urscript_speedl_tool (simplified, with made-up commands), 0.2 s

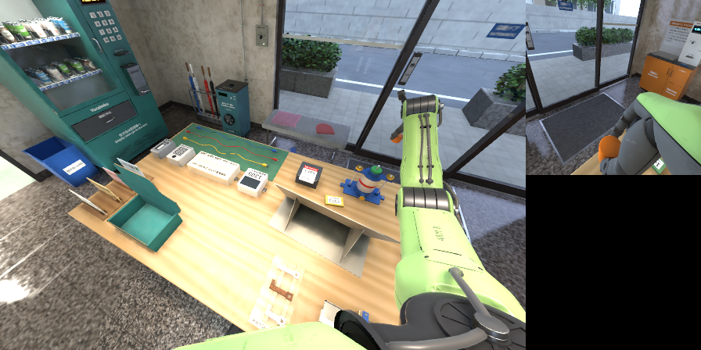R 534 410 571, -3 90 44, 100 0 7, 15, tips 14 26 124, 16 66 125, 7 45 63, -10 43 56. Base. Head -8 48. Camera 771, 0 74 67, 100 0 0

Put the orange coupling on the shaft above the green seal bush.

speedl(in_tool([-0.039, 0.001, 0.079, 0.00, 0.00, 0.00]), a=5)
rq_move(254)
set_thumb([0.000, 0.000, 0.000])
set_index([0.000, 0.000, 0.000])
set_middle([0.000, 0.000, 0.000])
set_ring([0.000, 0.000, 0.000])
set_base([0.000, 0.000, 0.00])
set_head([0.00, 0.00])
